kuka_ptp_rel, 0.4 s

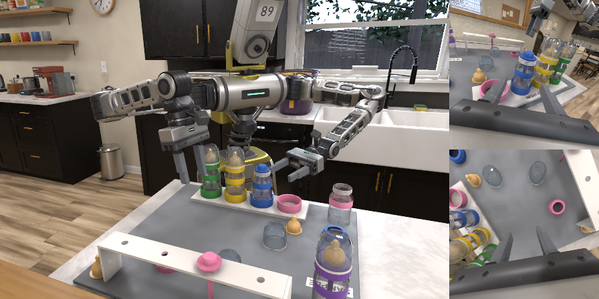R joints 93 77 -77 106 -85 93 4, 424 -367 170, 18 9 -98, 44 -90 -1, 49. L joints 85 35 -117 113 -105 -16 -2, 382 -75 94, 14 -98 -17, -99 -14 0, 68. Torso joints 456. Base. Camera 1025 -578 450, -85 42 -33, 45 90 -2

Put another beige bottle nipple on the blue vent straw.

R: PTP_REL {A1 -3.65, A2 2.97, A3 0.73, A4 -17.12, A5 0.60, A6 -2.35, A7 -26.57}
L: PTP_REL {A1 0.02, A2 -0.01, A3 -0.02, A4 -0.03, A5 -0.03, A6 -0.02, A7 0.05}
